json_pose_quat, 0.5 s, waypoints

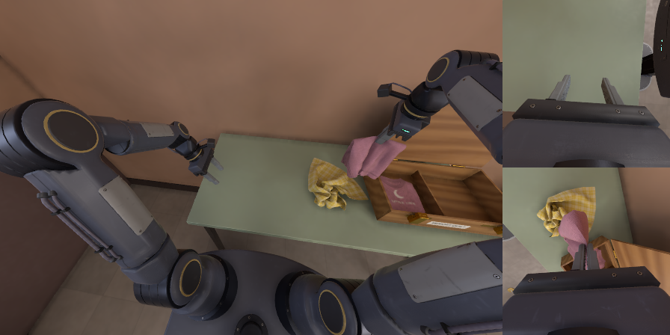R 502 -332 294, 24 0 -97, 91 -34 23, 4. L 420 206 100, 1 -50 -87, -100 -1 0, 60. Base. Camera 47 12 651, 61 9 -79, 15 -99 0
{"right": {"position": [0.502, -0.332, 0.294], "rotation": [0.069, 0.811, 0.572, 0.100], "gripper": 0.004}, "left": {"position": [0.420, 0.206, 0.100], "rotation": [0.181, 0.686, -0.680, 0.184], "gripper": 0.060}, "base": [0.000, 0.000, 0.000]}

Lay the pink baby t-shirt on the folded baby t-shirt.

{"right": {"position": [0.558, -0.525, 0.287], "rotation": [0.105, 0.709, 0.689, 0.111], "gripper": 0.000}, "left": {"position": [0.420, 0.205, 0.100]}}
